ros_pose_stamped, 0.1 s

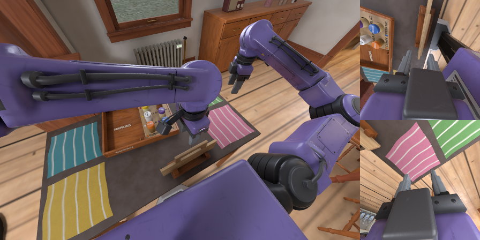R 425 -454 263, 0 -1 -100, 91 -42 0, 54. L 276 -138 284, 0 1 -100, -100 -6 0, 42. Base. Head -25 55. Camera 116 -30 641, 52 -24 -82, -42 -91 0
right_pose: {position: {x: 0.4247, y: -0.4544, z: 0.2634}, orientation: {x: 0.843, y: 0.537, z: -0.003, w: 0.003}}
right_gripper: {position: 0.0542}
left_pose: {position: {x: 0.2756, y: -0.1383, z: 0.2841}, orientation: {x: -0.729, y: 0.685, z: 0.001, w: 0.004}}
left_gripper: {position: 0.0424}
base: {forward: 0.0000, left: 0.0000, turn_left: 0.000}
head: {pan: -0.437, tilt: 0.960}

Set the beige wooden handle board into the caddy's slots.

right_pose: {position: {x: 0.4244, y: -0.4547, z: 0.2632}, orientation: {x: 0.843, y: 0.537, z: -0.003, w: 0.003}}
left_pose: {position: {x: 0.2635, y: -0.1506, z: 0.2339}, orientation: {x: -0.728, y: 0.686, z: 0.001, w: 0.002}}
head: {pan: -0.437, tilt: 0.959}
